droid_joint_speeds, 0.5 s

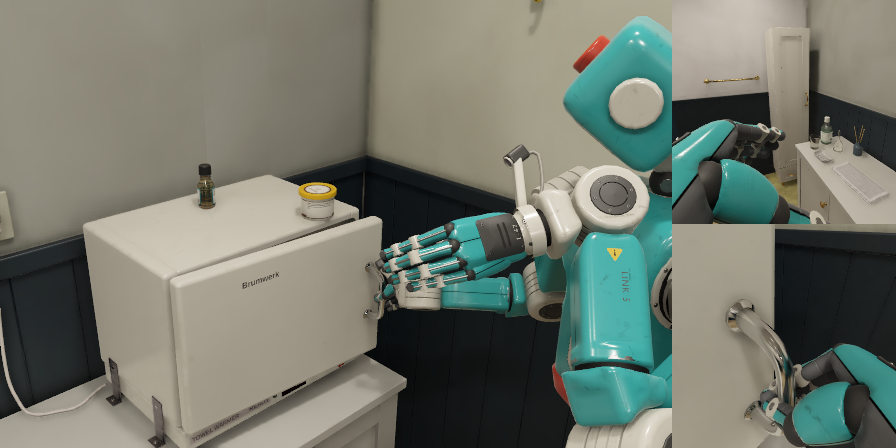R joints -23 24 26 108 -27 -78 143, 190 -453 999, 54 -54 -64, -70 -71 1, 0, tips 9 27 80, 14 29 81, 2 32 82, -10 36 80, -18 30 72. L joints 73 31 -29 139 34 -111 104, 341 72 1345, 60 -59 -54, -79 -56 -26, 63, tips 10 8 81, 14 -69 82, 3 -70 83, -8 -70 80, -19 -69 68. Torso joints 527. Camera 542 565 1593, -23 -89 -39, -97 25 2

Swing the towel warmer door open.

[-0.04, -0.16, -0.14, 0.23, -0.21, -0.28, 0.08, 1.00, 0.000, 0.000, 0.000, 0.000, 0.000, 0.000, 0.000, 0.000, 0.000, 0.000, 0.000, 0.000, 0.000, 0.000, 0.000, 0.00, 0.00, 0.00, 0.00, 0.00, 0.00, 0.00, 0.00, 0.000, 0.000, 0.000, 0.000, 0.000, 0.000, 0.000, 0.000, 0.000, 0.000, 0.000, 0.000, 0.000, 0.000, 0.000, 0.000]
